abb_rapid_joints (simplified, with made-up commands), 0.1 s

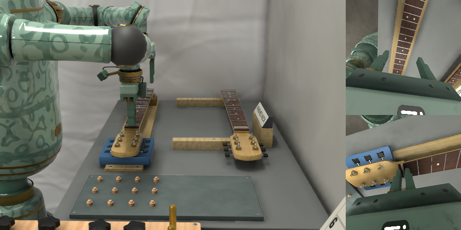R joints 93 -4 -101 96 -124 96 73, 343 94 64, 0 0 -100, 1 100 0, 11. L joints 78 76 -69 134 127 -117 6, 343 314 141, 0 0 -100, 100 0 0, 75. Torso joints 341. Base. Camera 502 -1183 469, -3 96 -29, 100 3 -1
T_ROB_R: MoveAbsJ [93.4,-4.3,-100.8,96.5,-123.7,95.8,73.0], v10, fine, tool0;
T_ROB_R: g_MoveTo 10.8;
T_ROB_L: MoveAbsJ [78.0,75.9,-69.4,133.9,127.3,-116.8,6.0], v10, fine, tool0;
T_ROB_L: g_MoveTo 75.2;
Set_torso [341.2];
Set_base [0.0,0.0,0.0];

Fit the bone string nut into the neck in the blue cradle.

T_ROB_R: MoveAbsJ [93.3,-4.4,-100.8,96.2,-123.7,95.7,72.9], v20, fine, tool0;
T_ROB_R: g_MoveTo 0.0;
Set_base [0.0,-0.1,0.0];
